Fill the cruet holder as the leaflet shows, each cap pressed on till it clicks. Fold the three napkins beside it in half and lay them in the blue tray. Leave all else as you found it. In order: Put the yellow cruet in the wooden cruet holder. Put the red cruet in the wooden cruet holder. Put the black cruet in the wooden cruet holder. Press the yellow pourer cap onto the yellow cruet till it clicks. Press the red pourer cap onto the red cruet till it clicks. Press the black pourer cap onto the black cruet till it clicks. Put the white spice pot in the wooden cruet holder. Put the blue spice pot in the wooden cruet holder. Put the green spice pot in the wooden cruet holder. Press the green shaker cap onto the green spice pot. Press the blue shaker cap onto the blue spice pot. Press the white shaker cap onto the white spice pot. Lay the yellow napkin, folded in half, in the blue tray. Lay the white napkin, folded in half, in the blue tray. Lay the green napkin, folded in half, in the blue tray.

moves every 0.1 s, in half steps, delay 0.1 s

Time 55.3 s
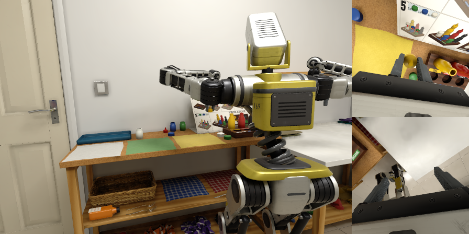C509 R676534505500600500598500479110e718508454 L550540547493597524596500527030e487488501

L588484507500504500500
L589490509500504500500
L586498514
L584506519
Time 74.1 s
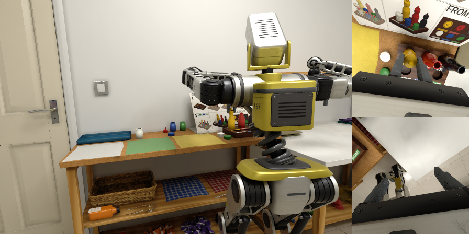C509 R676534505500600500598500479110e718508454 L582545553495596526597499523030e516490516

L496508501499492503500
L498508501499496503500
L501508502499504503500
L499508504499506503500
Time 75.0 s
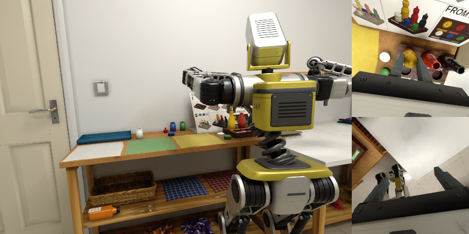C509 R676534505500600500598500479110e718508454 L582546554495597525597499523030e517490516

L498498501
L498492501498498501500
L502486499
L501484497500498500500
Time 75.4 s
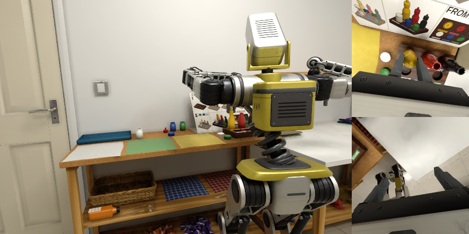C509 R676534505500600500598500479110e718508454 L581545554494597525597500525030e517489516

L501488497
L501490497501498502500
hold
L500496500
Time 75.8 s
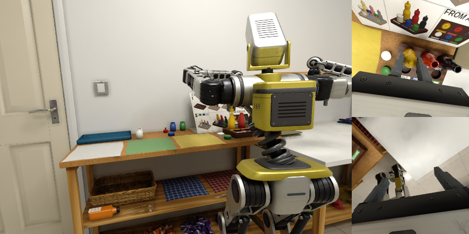C509 R676534505500600500598500479110e718508454 L582542553493597525597501526030e518488516

L500498500
hold
hold
L500504500
L500508500502500499500
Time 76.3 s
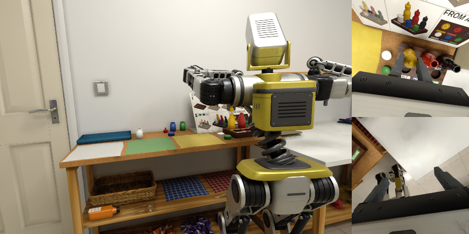C509 R676534505500600500598500479110e718508454 L582542553492597525597501526030e518488516

L500512500
L500512500
L500510500
L502508499502500499500
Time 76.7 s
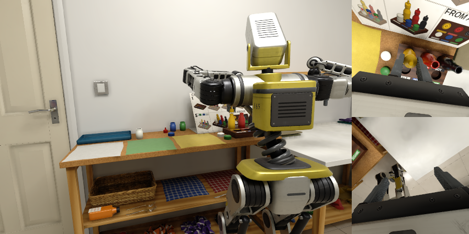C509 R676534505500600500598500479110e718508454 L582544553493596526597501526030e518489516

hold
hold
hold
L500504500
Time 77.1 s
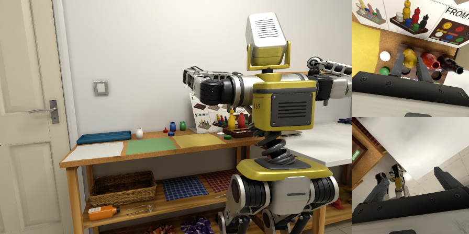C509 R676534505500600500598500479110e718508454 L582545553493596526597500526030e518489516

L498512501
L498518501
L500518500
L498524501
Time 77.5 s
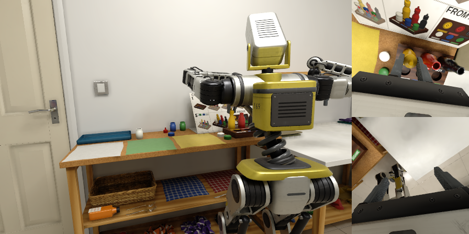C509 R676534505500600500598500479110e718508454 L582546553494596527597499526030e517490516

L498524501
L497524499
L499518498
L499522498
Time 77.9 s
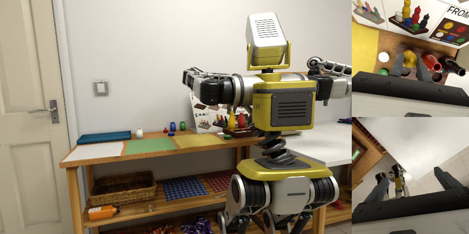C509 R676534505500600500598500479110e718508454 L582547554493596528597499526030e517490516

L499526498
hold
L499528496
hold
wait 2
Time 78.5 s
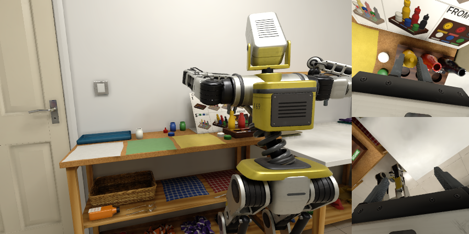C509 R676534505500600500598500479110e718508454 L582547554494596528596499526030e517490516

hold
L499530496
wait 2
L499524496
L499520496
L499514496
L499510498
L499506498
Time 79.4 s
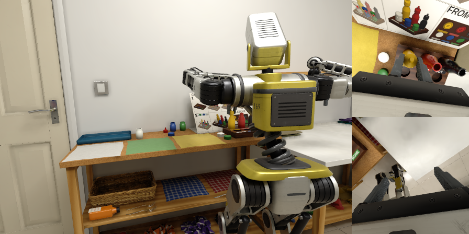C509 R676534505500600500598500479110e718508454 L582547554493596528597499526030e517490516

L499504498
hold
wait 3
L499502498501500502500
L501502497505500503500
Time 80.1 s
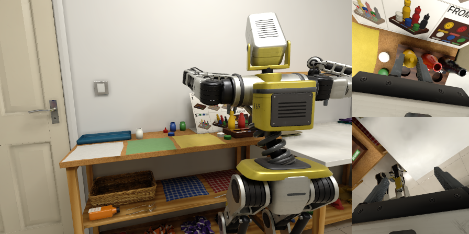C509 R676534505500600500598500479110e718508454 L582547554493596527597500526030e517490516

L501502497509500503500
L499500498511500503500
L499500498511500503500
L499500498511500503500
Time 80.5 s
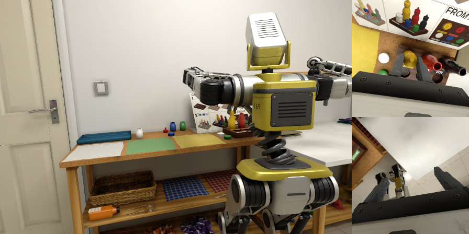C509 R676534505500600500598500479110e718508454 L582547553491594533597500526030e518489516

L501498497509500503500
L500498500509500503500
L500498500509500503500
L500498500507500502500
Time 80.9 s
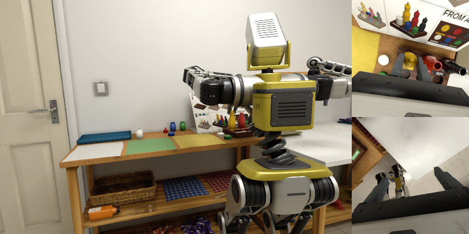C509 R676534505500600500598500479110e718508454 L582547553489591541596500526030e518488516

L500498500504500501500
L500500500503500501500
hold
hold
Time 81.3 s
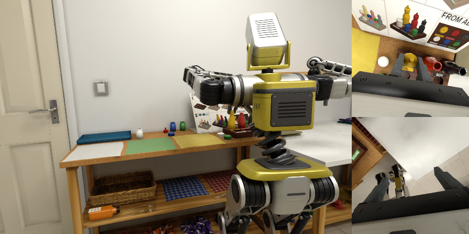C509 R676534505500600500598500479110e718508454 L582546553488589543597500526030e518487516

hold
L500500500502500499500
L500500500504500501500
L500500500507500502500
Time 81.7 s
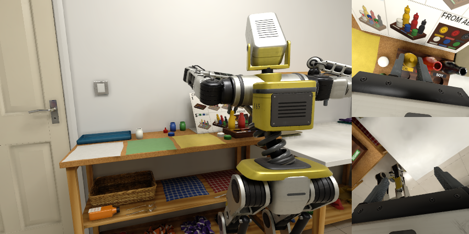C509 R676534505500600500598500479110e718508454 L582546553488589545597500526030e519487516

L500502500507500502500
L500502500509500501500
L500502500511500503500
L500502500511500503500
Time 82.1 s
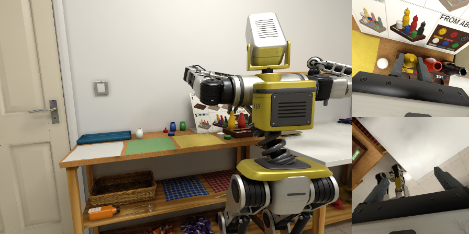C509 R676534505500600500598500479110e718508454 L582547553487586550597500526030e519487516

L501504502509500503500
L499504503509500501500
L499504503509500501500
L500504500507500502500
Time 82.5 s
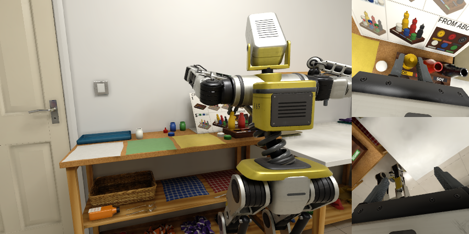C509 R676534505500600500598500479110e718508454 L582547553485581556597500526030e520486516

L500506500
L500508500
L500510500
L500512500
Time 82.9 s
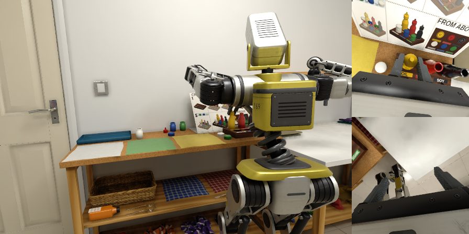C509 R676534505500600500598500479110e718508454 L582548553484580558597500526030e521486516

L500514500
L500500500
hold
hold
hold
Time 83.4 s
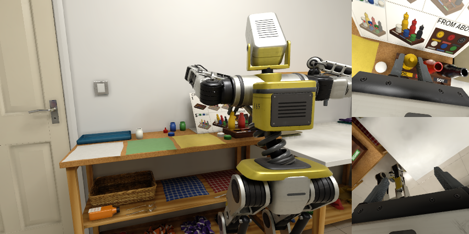C509 R676534505500600500598500479110e718508454 L582548553484580558597500526030e521486516

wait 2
L498504501
L498506501
L499508498
L499512498
L500514500
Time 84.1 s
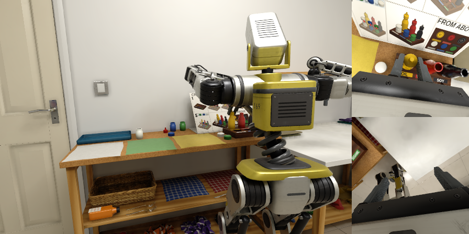C509 R676534505500600500598500479110e718508454 L582548553484580558597500526030e521486516

L500516500
L497520499
L499522498
L500524500
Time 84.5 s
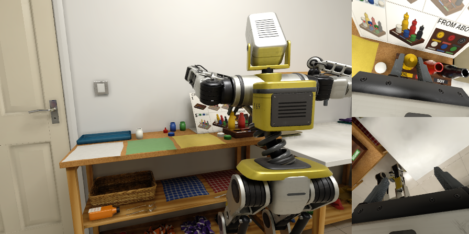C509 R676534505500600500598500479110e718508454 L582548553484579559597500526030e521486516

L500528500
L499530498
L499532498
L497536499
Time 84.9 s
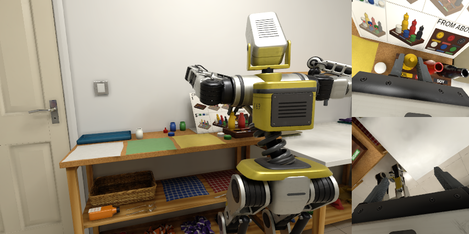C509 R676534505500600500598500479110e718508454 L582548553484578560596499526030e521487516

L497538499
L500540500
L498536501
L497532499
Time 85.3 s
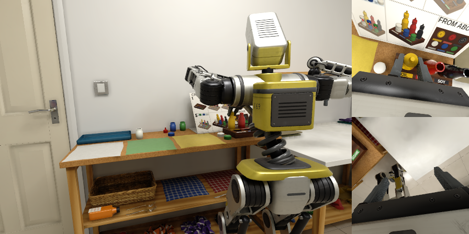C509 R676534505500600500598500479110e718508454 L582550553484579560596499526030e521488516

hold
hold
L500522500
L500516500
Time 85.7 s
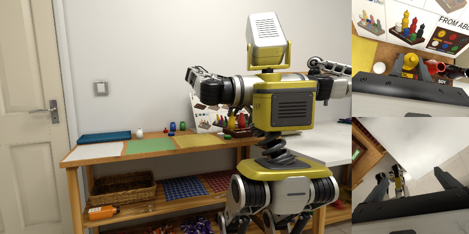C509 R676534505500600500598500479110e718508454 L582550553484579560596499526030e522488517

L499508498
L497502499
L498496501
L500492500
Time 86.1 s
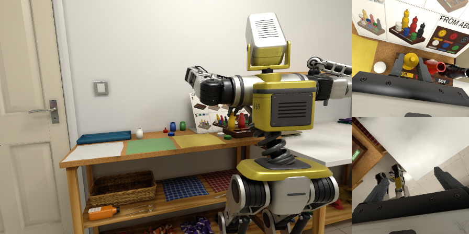C509 R676534505500600500598500479110e718508454 L582550553484580558597500526030e521488516

L500490500
hold
hold
hold
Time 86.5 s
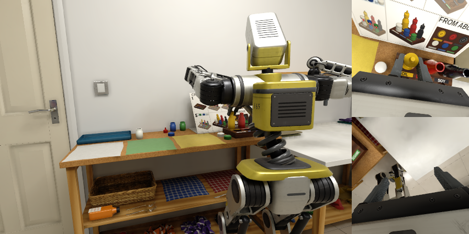C509 R676534505500600500598500479110e718508454 L582549553484580558597500526030e521487516

L502504499
L502508499
L500508500
L500506500
hold
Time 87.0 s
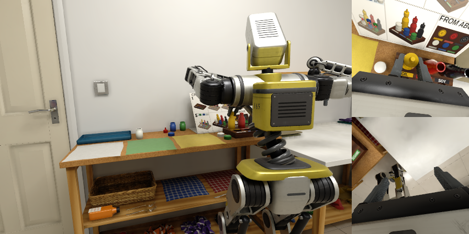C509 R676534505500600500598500479110e718508454 L582550553484580558597500526030e521488516

hold
L500502500500500500514
hold
hold
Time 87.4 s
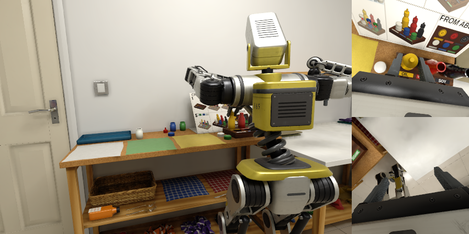C509 R676534505500600500598500479110e718508454 L582550553484580558597500526044e521488516

hold
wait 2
L503486489
L505468475
L503448463
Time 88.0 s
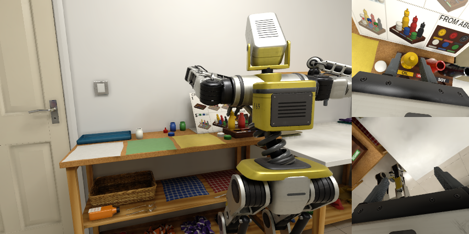C509 R676534505500600500598500479110e718508454 L583547551484580558597500526044e521486516

L495440459497500499500
L463454470493500498500
L430476485491498499500
L412490494491498497500
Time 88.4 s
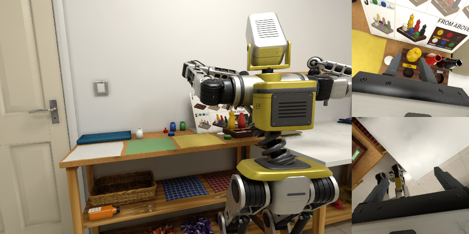C509 R676534505500600500598500479110e718508454 L575538544485582555596500526044e512481512

L410494500491498497500
L410496500491496499500
L411498499491496499500
L412500501489498499500
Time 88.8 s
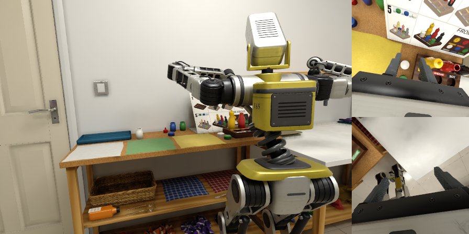C509 R676534505500600500598500479110e718508454 L556537544486586549596499528044e493483504

L411502503491498499500
L411506505491498499500
L411512505491498499500e436522445
L412516507493498498500e444522444
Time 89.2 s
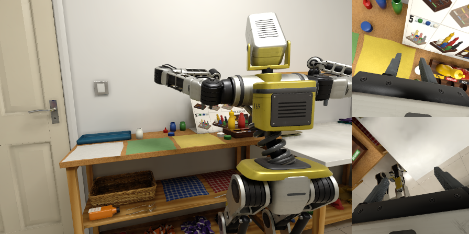C509 R676534505500600500598500479110e718508454 L537538545487589543596500529044e478488492

L413518509495498497500
L413520511493498498500
L413520511494498500500
L413520511494498500500
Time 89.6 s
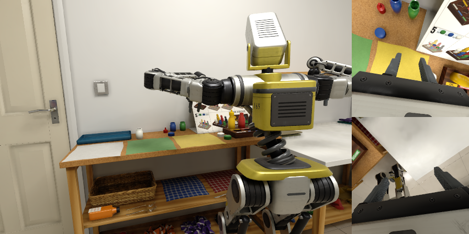C509 R676534505500600500598500479110e718508454 L518542547488592538595500530044e468494481

L413522511493498498500
L414522513493498498500
L417522516496498499500
L421528523496498499500
